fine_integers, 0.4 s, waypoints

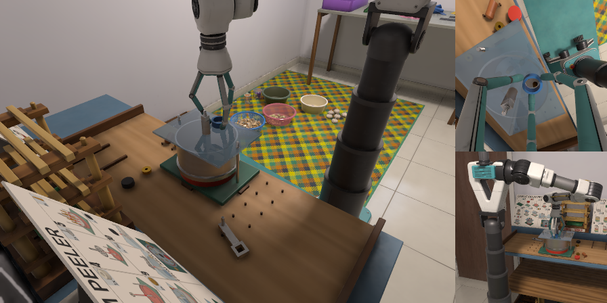R 372 -295 160, -1 1 -100, -54 84 1, 42, tips 0 -24 199, 24 15 199, -24 15 199. Base. Camera 866 172 567, -60 -53 -60, -65 76 -2
37203,-29508,16034,8825,-30082,-147,4158,0,-2431,19898,2389,1549,19933,-2431,1542,19902,0,0,0

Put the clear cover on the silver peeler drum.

37203,-29508,16034,8726,-30181,-244,6381,0,-3846,19942,3406,1943,19928,-3246,1871,19948,15,-9,-2
